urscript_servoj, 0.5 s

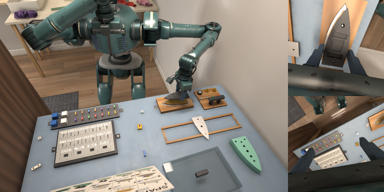R joints 109 2 -61 97 -65 115 -74, 286 38 339, 0 0 -100, 0 100 0, 110. L joints 88 92 -91 128 88 -87 -39, 314 378 77, 1 0 -100, -97 -25 0, 56. Torso joints 375. Base. Camera 931 204 743, -67 -2 -74, -3 100 0
servoj([1.9063, 0.0424, -1.0632, 1.6968, -1.1308, 2.0102, -1.2995]) # right
rq_move(0) # right
servoj([1.5295, 1.6040, -1.5878, 2.2354, 1.5352, -1.5179, -0.6884]) # left
rq_move(126) # left
set_torso([0.375])
set_base([0.000, 0.000, 0.0000])

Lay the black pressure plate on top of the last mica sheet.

servoj([1.9062, 0.0431, -1.0628, 1.6981, -1.1305, 2.0100, -1.2988]) # right
servoj([1.4778, 1.5964, -1.6232, 2.2278, 1.4823, -1.4474, -0.6838]) # left
rq_move(149) # left
set_base([0.000, 0.000, 0.0001])
